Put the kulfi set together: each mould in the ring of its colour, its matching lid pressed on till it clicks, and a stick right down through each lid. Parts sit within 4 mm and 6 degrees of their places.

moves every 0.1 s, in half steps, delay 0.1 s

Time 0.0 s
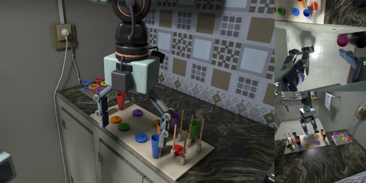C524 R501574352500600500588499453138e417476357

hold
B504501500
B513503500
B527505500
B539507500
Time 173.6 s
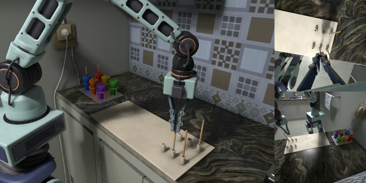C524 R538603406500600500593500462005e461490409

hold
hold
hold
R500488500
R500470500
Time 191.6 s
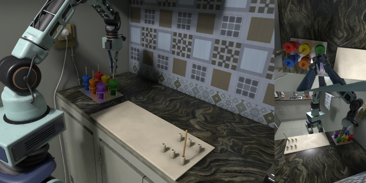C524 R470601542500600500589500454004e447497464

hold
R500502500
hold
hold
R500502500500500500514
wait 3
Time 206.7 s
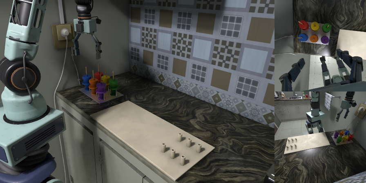C524 R439575525500600500589500454131e428478442

hold
hold
hold
hold
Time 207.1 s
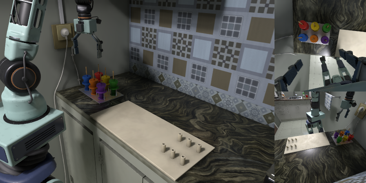C524 R440575525500600500589500454138e428478442

hold
hold
hold
hold
hold
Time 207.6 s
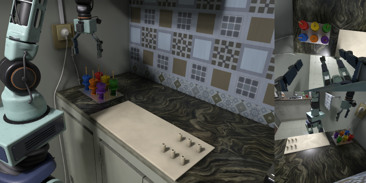C524 R440575525500600500589500454138e428478442

done
